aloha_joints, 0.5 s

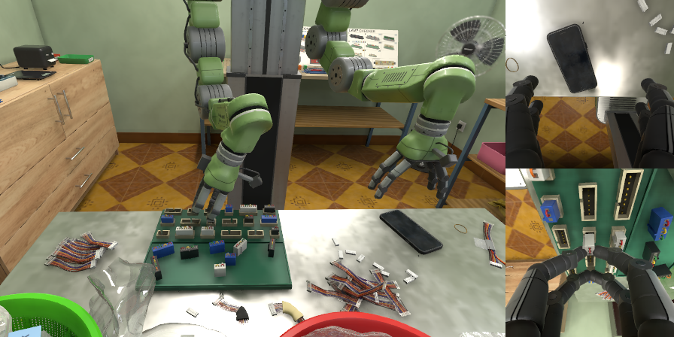R joints -17 2 22 85 92 151 125, 472 -178 60, 0 -40 -92, 100 -1 0, 5, tips 18 -10 146, 18 11 146, -18 5 145, -18 -4 146. L joints 15 -22 78 51 128 137 -157, 467 302 117, 0 0 -100, 0 -100 0, 126, tips 18 74 147, 18 -74 147, -18 -74 147, -18 74 147. Torso joints 697. Base. Camera 998 -104 490, -85 6 -51, 5 100 4
[0.263, -0.380, 1.358, 0.894, 2.240, 2.388, -2.735, 1.00, 0.018, 0.074, 0.147, 0.018, -0.074, 0.147, -0.018, -0.074, 0.147, -0.018, 0.074, 0.147, -0.298, 0.041, 0.376, 1.484, 1.608, 2.644, 2.187, 0.04, 0.018, -0.010, 0.146, 0.018, 0.011, 0.146, -0.018, 0.005, 0.145, -0.018, -0.004, 0.146, 0.697, 0.000, 0.000, 0.000]

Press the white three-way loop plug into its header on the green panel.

[0.262, -0.373, 1.354, 0.889, 2.240, 2.387, -2.734, 1.00, 0.018, 0.074, 0.147, 0.018, -0.074, 0.147, -0.018, -0.074, 0.147, -0.018, 0.074, 0.147, -0.289, 0.073, 0.286, 1.492, 1.716, 2.533, 2.299, 0.00, 0.019, 0.016, 0.130, 0.018, -0.026, 0.121, -0.018, -0.030, 0.119, -0.018, 0.032, 0.118, 0.697, 0.000, 0.000, 0.000]
